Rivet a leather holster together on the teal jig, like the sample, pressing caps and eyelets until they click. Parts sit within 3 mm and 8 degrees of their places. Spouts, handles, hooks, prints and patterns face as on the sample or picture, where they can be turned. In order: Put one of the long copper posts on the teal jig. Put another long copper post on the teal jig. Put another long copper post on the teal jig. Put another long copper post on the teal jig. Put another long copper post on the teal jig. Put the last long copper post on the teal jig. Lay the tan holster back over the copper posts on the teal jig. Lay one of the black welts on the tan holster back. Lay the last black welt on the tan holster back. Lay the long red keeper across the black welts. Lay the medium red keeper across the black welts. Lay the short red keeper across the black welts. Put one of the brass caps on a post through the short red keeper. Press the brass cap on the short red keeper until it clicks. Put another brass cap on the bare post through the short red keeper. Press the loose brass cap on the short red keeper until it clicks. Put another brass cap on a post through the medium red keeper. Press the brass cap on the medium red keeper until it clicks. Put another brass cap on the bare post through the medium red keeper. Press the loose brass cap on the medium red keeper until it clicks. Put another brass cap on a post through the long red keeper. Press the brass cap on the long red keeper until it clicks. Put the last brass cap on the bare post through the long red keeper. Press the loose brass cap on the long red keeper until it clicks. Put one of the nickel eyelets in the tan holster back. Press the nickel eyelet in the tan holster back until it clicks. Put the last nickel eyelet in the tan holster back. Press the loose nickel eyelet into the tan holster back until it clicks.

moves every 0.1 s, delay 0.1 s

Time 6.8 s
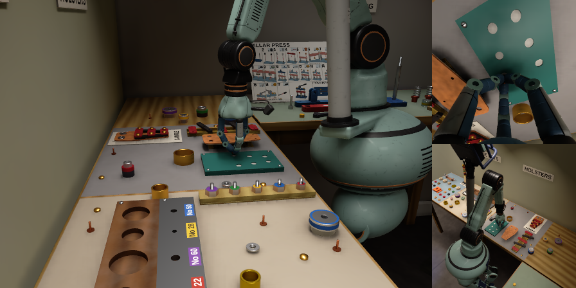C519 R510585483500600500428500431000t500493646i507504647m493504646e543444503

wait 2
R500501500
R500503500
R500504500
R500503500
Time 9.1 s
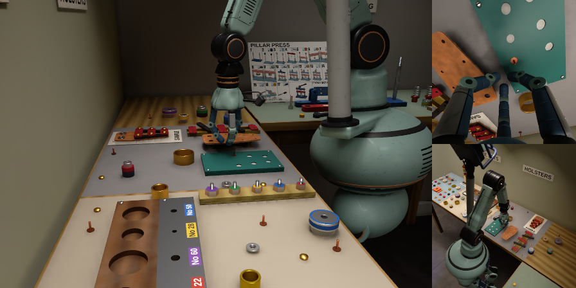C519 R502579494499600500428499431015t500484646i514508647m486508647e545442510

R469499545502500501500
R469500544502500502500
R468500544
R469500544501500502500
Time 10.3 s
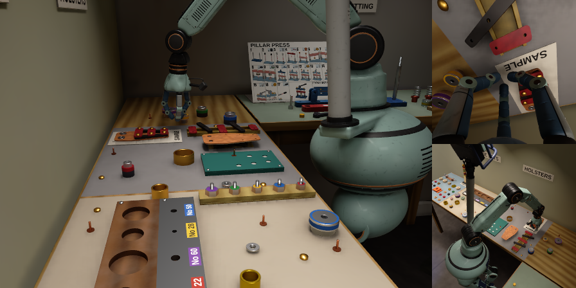C519 R459579553493600503428497431015t500484646i514508647m486508647e529461535

R469501544502500503500
R469500544
R469500543501500502500
R469501543501500502500
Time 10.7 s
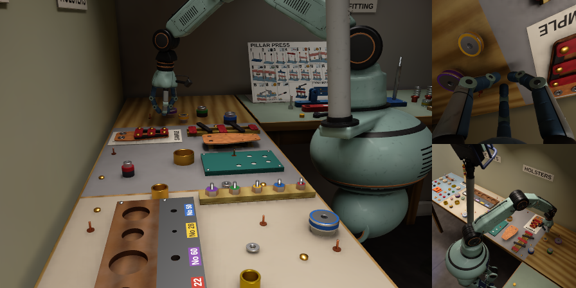C519 R445579572490599504428496430015t500484646i514508647m486508647e523474543

R469502543501500502500
R470503541501500502500
R477507531
R484510520
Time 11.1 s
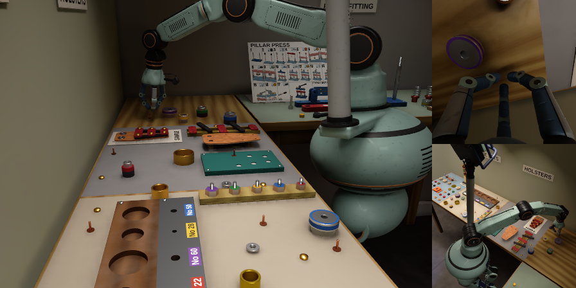C519 R433581588489599504429495430015t500484646i514508647m486508647e517496551

R492507511501501501500
R497504503
R499501500
hold
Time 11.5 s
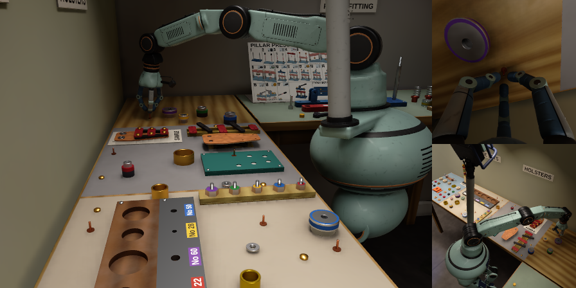C519 R431583591488599505428495431015t500484646i514508647m486508647e515503552

hold
R500504500
R500509501501500501500
R500512501
R500510500t500505500i495497500m505497500
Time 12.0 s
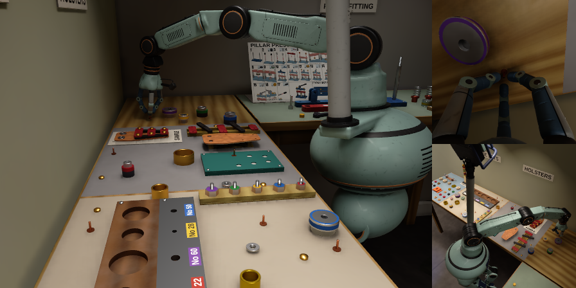C519 R431587591487599506428495431015t500484646i514508647m486508647e515504552

R500507500
R500504500
Rt500505500i495497500m505497500
Ri495497500m505497500
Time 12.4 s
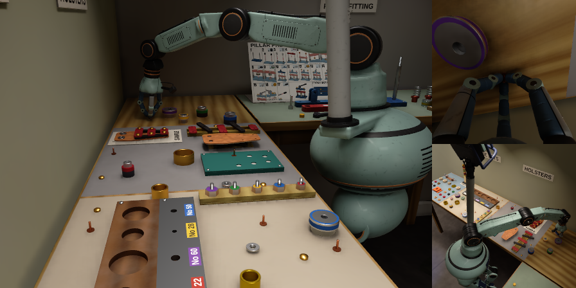C519 R431589591487599506428495431004t500490646i509505647m491505647e515505552

Rt500505500i495497500m505497500
Rt500501499i497498498m503498498
Rt500504497i493496495m507496495
hold
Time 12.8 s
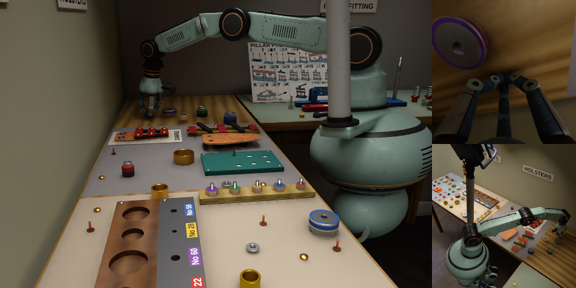C519 R431589591487599506428495431001t500491647i507504647m493504647e515505552

Ri494497496m506497496
hold
R500499500
R501495500
R501490498
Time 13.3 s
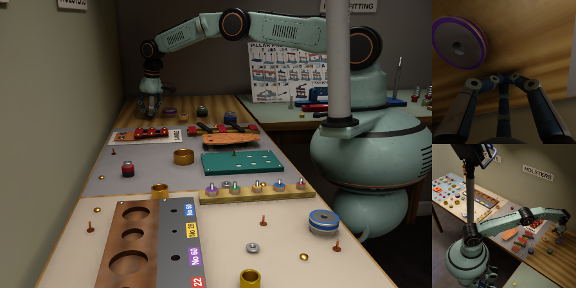C519 R431588591487599506428495431000t500491646i507504647m493504646e515504552

R505482492
R510477484500499500500
R518479472500499499500
R525487461500499499500
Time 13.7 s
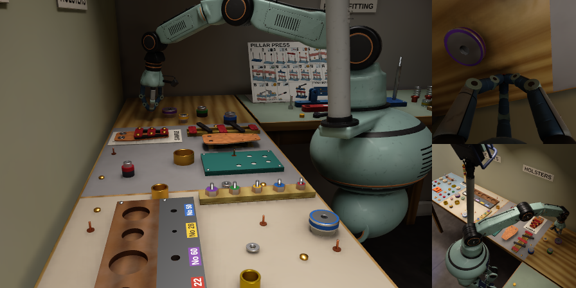C519 R436580584487599506429495430000t500491646i507504647m493504646e519487548

R528493455499498498500
R530498454499498498500
R529501454499498498500
R529501454499498497500
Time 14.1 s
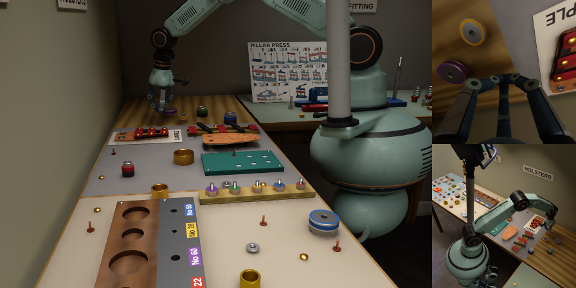C519 R448578564488599505431496428000t500491646i507504647m493504646e525468540

R529501455499498497500
R529501455499498498500
R529500455498498498500
R529500454498498498500
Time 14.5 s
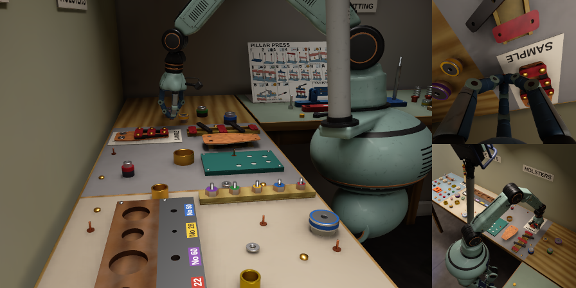C519 R462578544491600504433497426000t500491646i507504647m493504646e531457531

R528500455499498498500
R529500455499498498500
R529501454499498498500
R529501454499498497500
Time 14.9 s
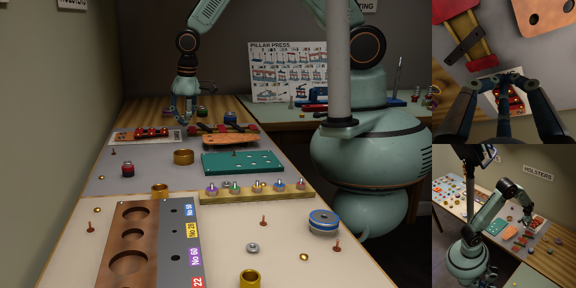C519 R475578524493600503435498424000t500491646i507504647m493504646e536450523

R528500454499498497500
R529500454499498498500
R529500454499498498500
R529501455498498498500i495496497m505497497
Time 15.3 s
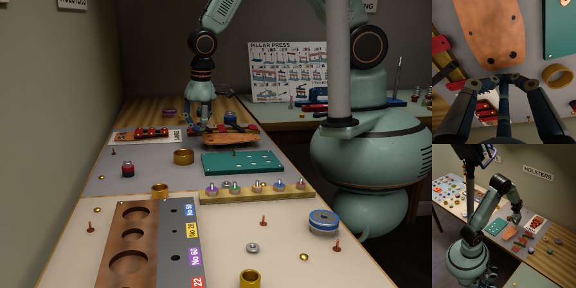C519 R488578504496600503437500422000t500491646i507504647m493504646e540445514

R528500455498498498500
R528500455499498498500
R529501454499498498500
R529501454499498498500
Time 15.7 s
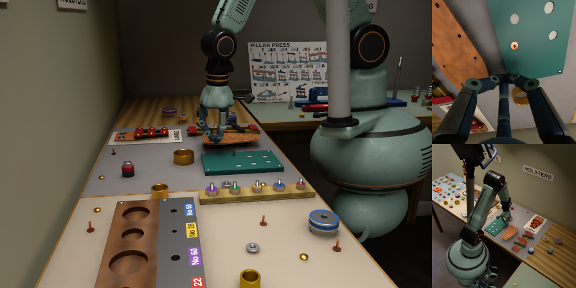C519 R501579484498600502439500420000t500491646i507503647m493504646e544443505

R528504456
R526508459498499499500
R518512470
R511515482
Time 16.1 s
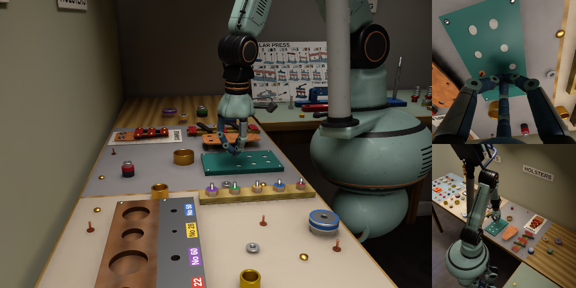C519 R512582467499600501441500419000t500491646i507503647m493504646e545443495

R505512492
R501506498
hold
R500501501
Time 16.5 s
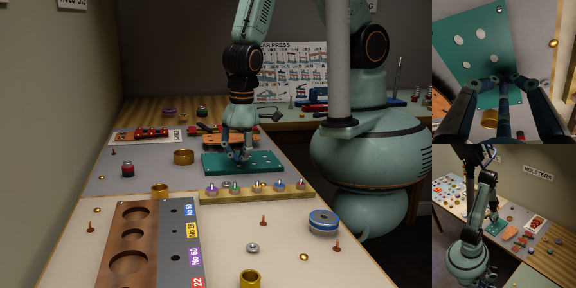C519 R513585465500600500441500419000t500491646i507503647m493504646e543445493

hold
hold
hold
R499500500500500499500
R498500499
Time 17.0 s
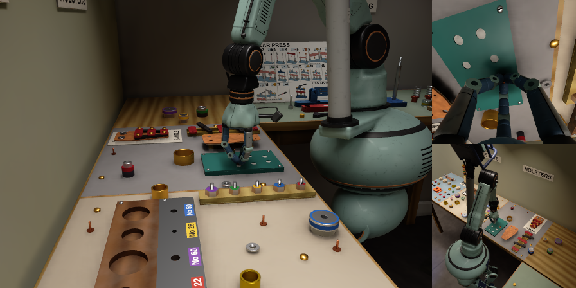C519 R513585465500600500441500419000t500491646i507503647m493504646e543446493

R498500499
R498500500
R499501500i495497497m504496497
R500503500
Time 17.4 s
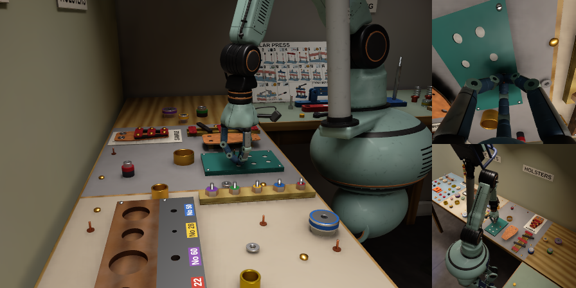C519 R512585465501600500441501419000t500491646i507503647m493504646e542446493

R500503500
R500502500i496498498m503498498
Rt500501499i499499499m501499499
Rt500499500i501500500m499501500
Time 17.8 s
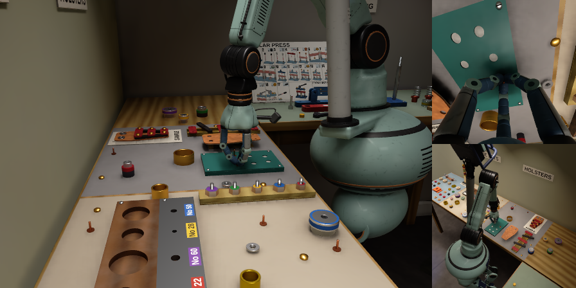C519 R512586465501600500441501419000t500491646i507503647m493503646e542446492

Rt500497500i503501500m497502500
Rt500495500i504502500m496503500
Rt500494500i506504500m495503500
Rt500497500i504503500
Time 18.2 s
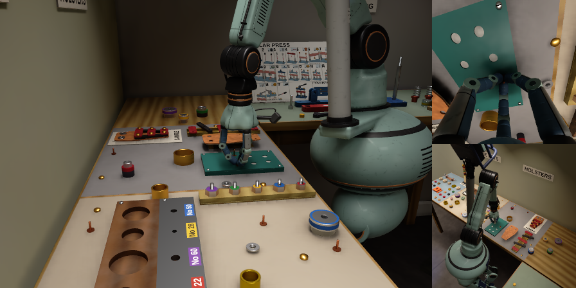C519 R512586465501600500441500419007t500487646i510505647m490505646e542446492

hold
hold
Rm500501500
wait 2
R500493500
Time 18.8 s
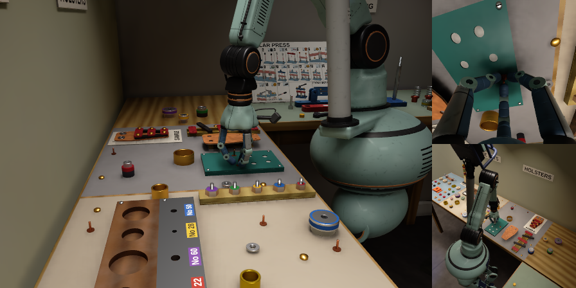C519 R512586465501600500441500419014t500485646i513507647m487508646e542446492

R498486502
R491481511
R482479521
R474484532
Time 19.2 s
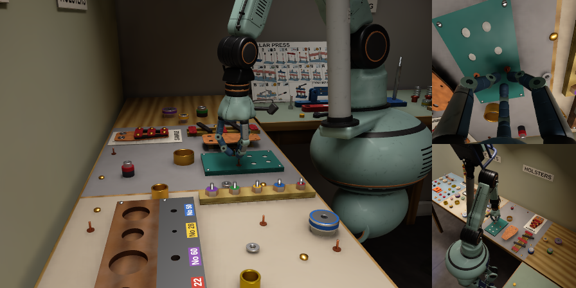C519 R508579470500600500441500419014t500485646i513507647m487508646e546442498

R473490540501500500500
R480492546
R490492550
R503492550
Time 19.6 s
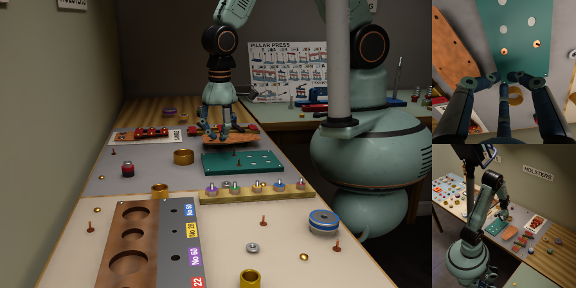C519 R499575490501600500441500419014t500485646i513507647m487508646e546441509

R513493549
R517493547
R517494542
R514496531
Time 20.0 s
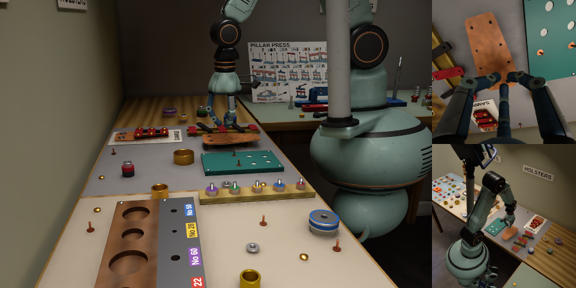C519 R505571510500600500441500419014t500485646i513507647m487508646e554437518

R509497519
R504498509
hold
hold
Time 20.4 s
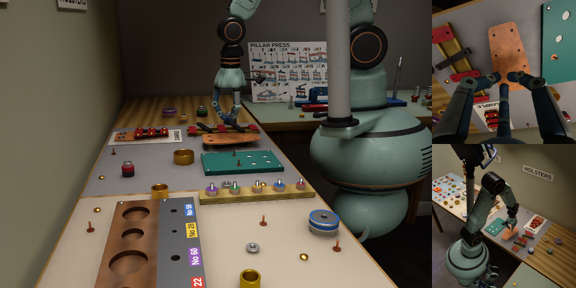C519 R508571515500600500441500419014t500485646i513507647m487508646e556436520

hold
B497501502
B489505509
B478511518
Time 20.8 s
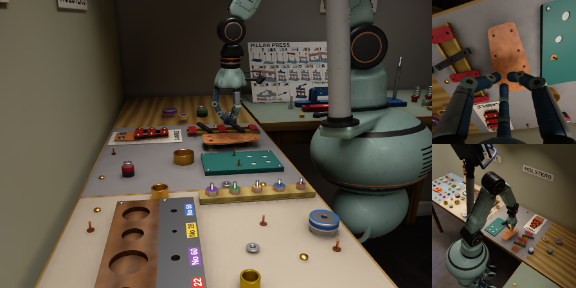C519 R508571513501600500442500419014t500485646i513507647m487508646e557436518

B467516528
B457520536
B449523541
B445525544
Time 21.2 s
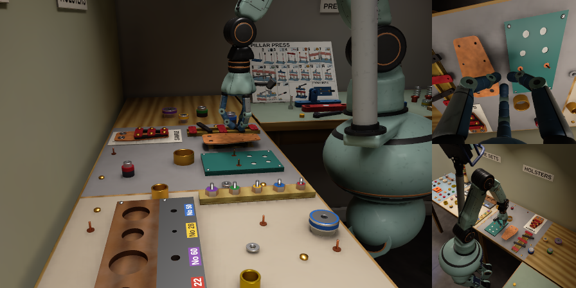C519 R516571485501600501450501413014t500485646i513507647m487508646e564436496

B443526547
B443525547
B446524544
B453521538
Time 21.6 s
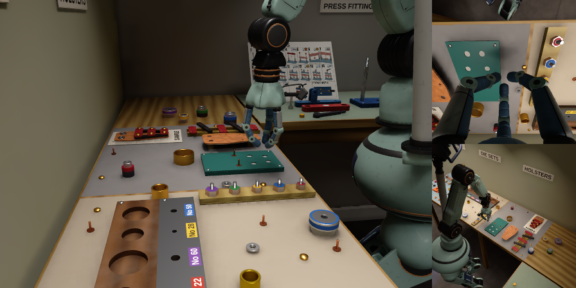C519 R531571449500600501463501407014t500485646i513507647m487508646e577436466

B461518533
B471513524
B482509516
B493504507
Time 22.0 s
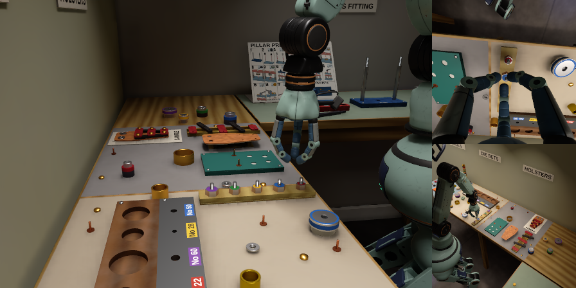C519 R542571430500600501470501404014t500485646i513507647m487508646e586436451

B499504508
B500510519
B498518533
B496525544
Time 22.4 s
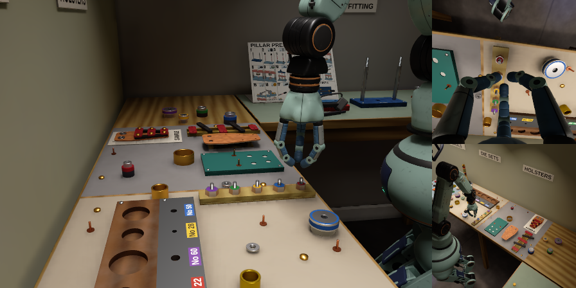C519 R542571422500600500476500403014t500485646i513507647m487508646e585436445

B495530552
B495532557
B496531556
B496529552
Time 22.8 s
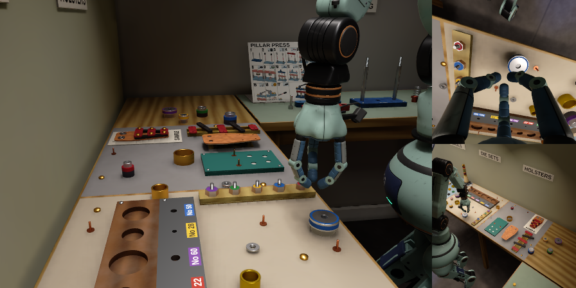C519 R545571396500600501492501400014t500485646i513507647m487508646e584436425

B496525546
B497519536
B499512522
B500505509
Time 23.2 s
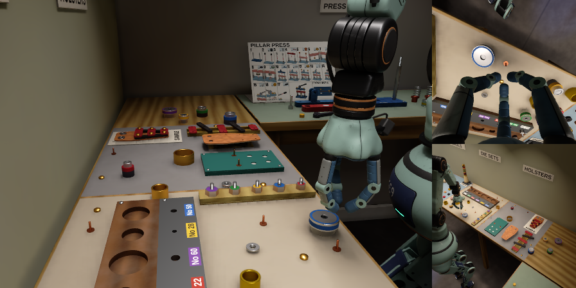C519 R550571378500600501504501400014t500485646i513507647m487508646e585436413

hold
hold
hold
hold
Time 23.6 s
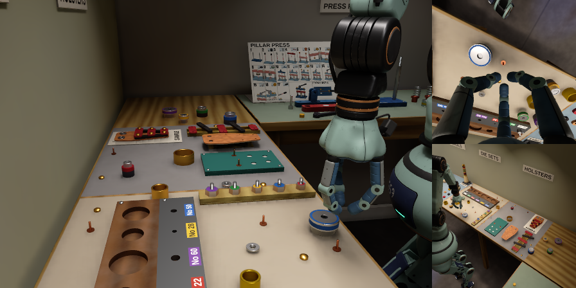C519 R550571379500600501504501400014t500485646i513507647m487508646e585436413

hold
R500503500500504500500t500499500
R500505501500508500500
R500506501500512500500
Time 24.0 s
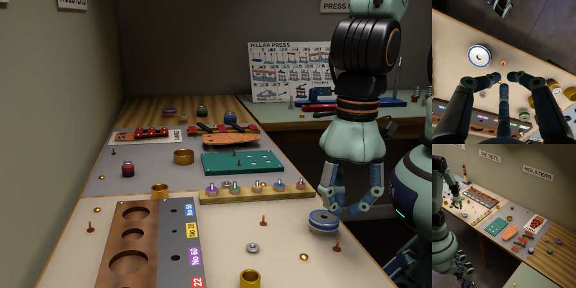C519 R550572379500600501498501400014t500485646i513507647m487508646e584436412

R500506500500516500500
R500506500500518500500
R500506501500518500500
R500506501500518500500
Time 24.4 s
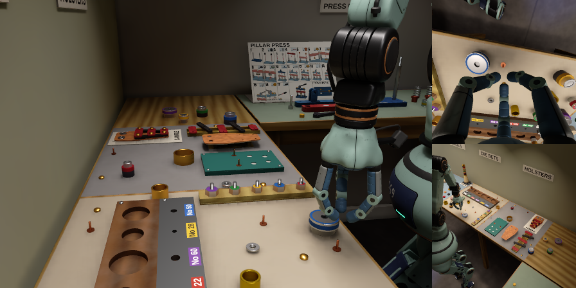C519 R550575379500600501472501404014t500484646i513507647m487508646e582438411

R500506500500518500500
R500506500500518500500
R500506501499518500500
R500507501499518500500
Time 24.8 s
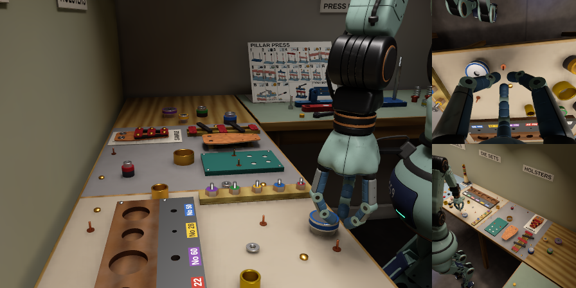C519 R550577379501600500447501415014t500484646i513507647m487508646e581439410

R500507500500518501500
R500506500500516500500
R500506500500513500500
R500508501500508500500
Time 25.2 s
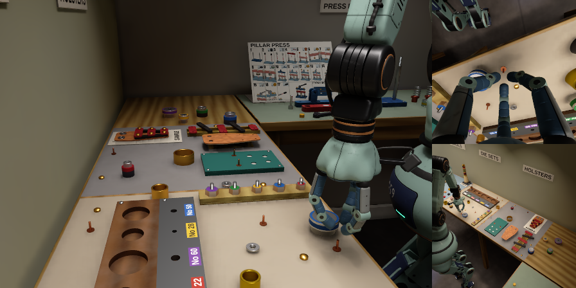C519 R550580379500600500428500431014t500484646i513507647m487508646e579440408

R501510501
R500507501
R500504500
R500502500
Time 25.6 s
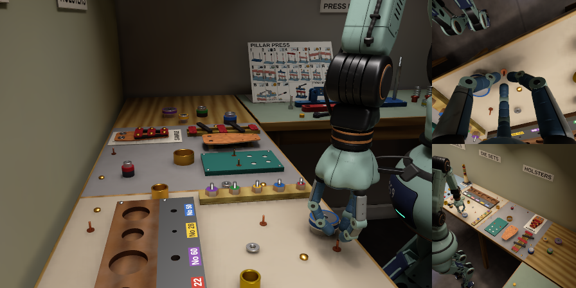C519 R550583380500600500426501433014t500484646i513507647m487508646e576442407

hold
hold
R500504500
R500509500
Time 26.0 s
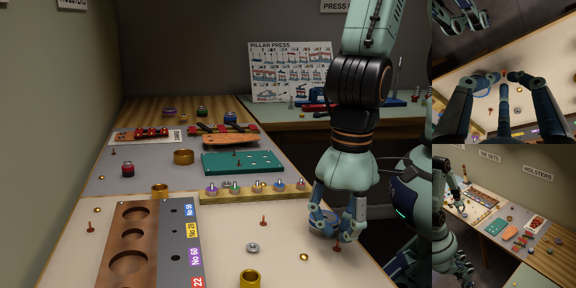C519 R550584380500600500426501433014t500484646i513507647m487508646e576443406

R500511500
R500511500500501501500t500504500i496498500m504498500
R500508500
Rt500504500i495498500m504498500
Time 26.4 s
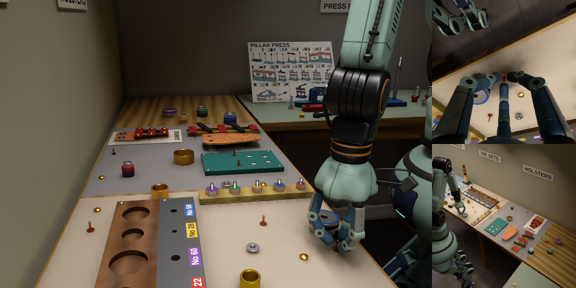C519 R550589380500600500426500433009t500487646i511506647m489507647e573445404

Rt500504500i495498500m504497500
Rt500504500i495497500m504497500
Rt500504500i495497500m504497500
Rt500501500i499499499m501500499
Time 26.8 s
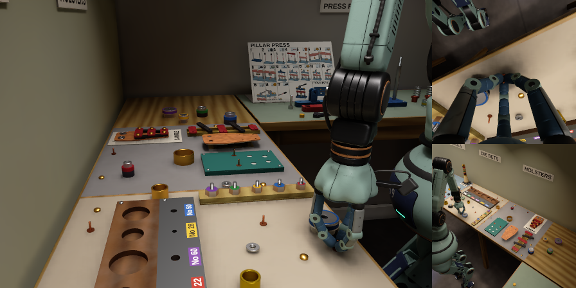C519 R550589380500600500426500433001t500491647i507504648m492504647e573445404

Rt500503498i495497496m505497497
Rt500504498i494496496m506497496
Rt500504498
Ri495497497
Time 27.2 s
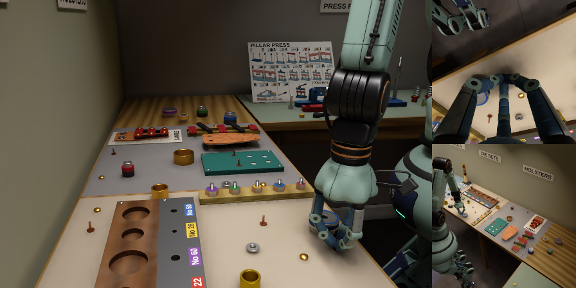C519 R550589380500600500426500433000t500491646i506504647m493504646e573445404

Rm505497497
R500496500
R500490501
R500481504
